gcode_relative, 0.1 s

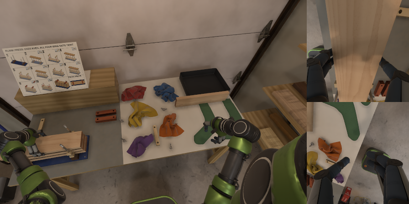R 390 -369 252, 14 0 -99, -89 -43 -13, 40, tips 0 -29 146, 12 28 147, -12 28 147. L 552 556 136, 4 -2 -100, 100 0 4, 93, tips 0 53 145, 12 -57 146, -12 -57 146. Base. Camera 108 -12 977, 60 -11 -79, -18 -98 0

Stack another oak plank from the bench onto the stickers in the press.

T1 G91 G1 X0.0 Y0.0 Z0.0 A0.0 B0.0 C0.0 S40.0
T2 G91 G1 X0.4 Y-0.3 Z-1.6 A-0.2 B0.3 C0.1 S78.2
